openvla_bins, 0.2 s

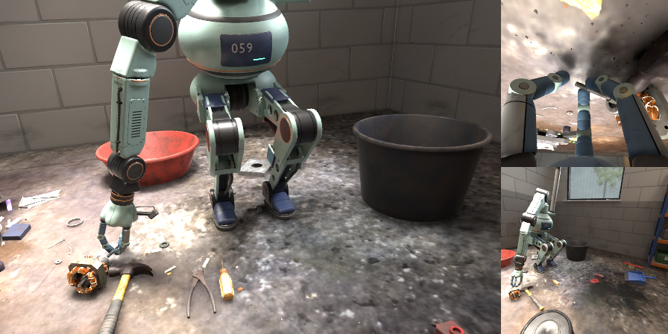R -382 229 991, -24 92 30, -18 26 -95, 19, tips 0 -31 147, 10 4 146, -9 4 147. Camera 592, -5 -93 -37

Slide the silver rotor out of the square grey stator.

132 125 140 132 135 128 2 128 128 128 128 128 128 128 128 128
